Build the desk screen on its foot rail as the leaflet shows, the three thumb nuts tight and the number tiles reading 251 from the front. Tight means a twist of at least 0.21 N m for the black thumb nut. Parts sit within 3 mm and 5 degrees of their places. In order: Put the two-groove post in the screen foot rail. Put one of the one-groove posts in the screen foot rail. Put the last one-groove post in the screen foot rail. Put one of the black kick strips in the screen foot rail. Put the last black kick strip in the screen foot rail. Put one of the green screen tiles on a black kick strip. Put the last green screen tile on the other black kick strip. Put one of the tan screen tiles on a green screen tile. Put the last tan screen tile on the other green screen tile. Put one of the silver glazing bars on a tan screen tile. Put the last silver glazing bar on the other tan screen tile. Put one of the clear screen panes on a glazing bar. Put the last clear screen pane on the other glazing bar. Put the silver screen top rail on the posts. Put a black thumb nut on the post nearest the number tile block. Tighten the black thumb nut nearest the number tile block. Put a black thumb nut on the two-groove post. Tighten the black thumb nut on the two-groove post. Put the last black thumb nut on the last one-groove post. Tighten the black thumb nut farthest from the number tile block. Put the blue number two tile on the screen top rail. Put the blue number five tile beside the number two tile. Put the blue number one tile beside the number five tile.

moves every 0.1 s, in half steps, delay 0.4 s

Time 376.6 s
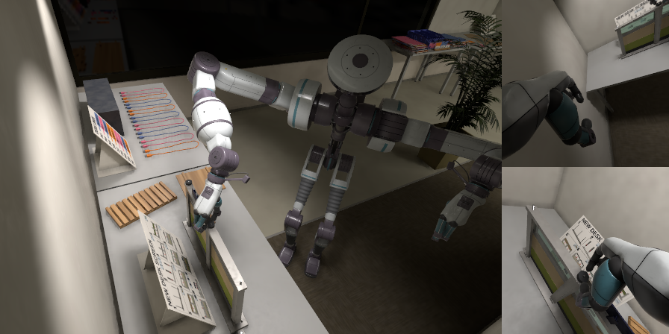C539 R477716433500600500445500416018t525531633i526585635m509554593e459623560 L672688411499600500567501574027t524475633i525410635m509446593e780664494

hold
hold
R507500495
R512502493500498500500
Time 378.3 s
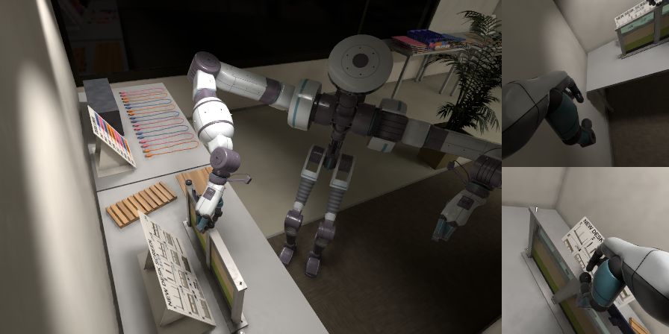C539 R479716432500600500446499416018t524531633i526585635m509554593e460622559 L672688411499600500567501574027t524475633i525410635m509446593e780664494

Rt500505500i501495500
Ri501495500
Rt500498500i501495500
Ri500495500
Rt501506498i501493497m500500498
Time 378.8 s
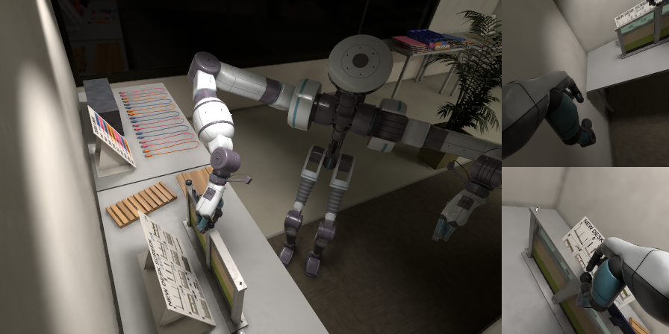C539 R479716432500600500446499416014t524534633i526582635m509554593e460622559 L672688411499600500567501574027t524475633i525410635m509446593e780664494

R500500500t501515494i502487492m500499496
Rt502521491i504482489
Rm500500496
Rt502521491i504480490m500500496
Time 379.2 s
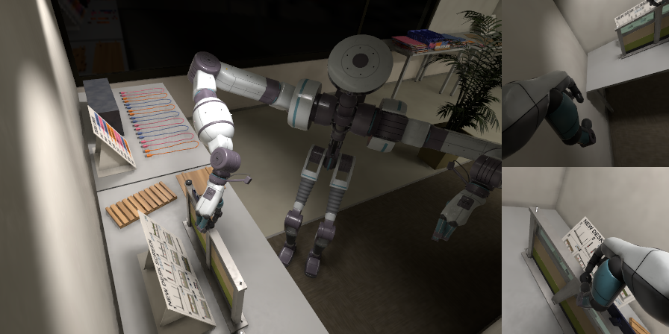C539 R479716431500600500446499416012t524533633i526578636m509554593e460622559 L672688411499600500567501574027t524475633i525410635m509446593e780664494

Rm500500496
Rm500500496
hold
R500500500500502500500t502521490m500500496
